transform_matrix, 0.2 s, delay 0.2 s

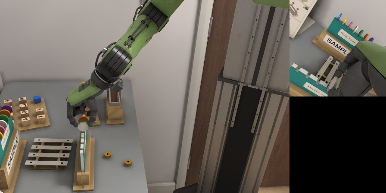R 408 -437 163, 0 1 -100, 50 -87 -1, 15, tips 16 26 124, 16 66 125, 7 45 63, -10 43 56. Base. Camera 1094 18 787, -78 -30 -54, -38 92 5
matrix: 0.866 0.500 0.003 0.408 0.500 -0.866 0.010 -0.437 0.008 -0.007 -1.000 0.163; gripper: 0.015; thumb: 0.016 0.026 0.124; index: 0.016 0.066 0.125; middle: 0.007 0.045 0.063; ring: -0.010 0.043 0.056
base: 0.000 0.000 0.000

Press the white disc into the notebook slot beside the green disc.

matrix: 0.866 0.500 -0.008 0.407 0.500 -0.865 0.025 -0.439 0.005 -0.025 -1.000 0.149; gripper: 0.000; thumb: 0.017 0.038 0.121; index: 0.017 0.054 0.122
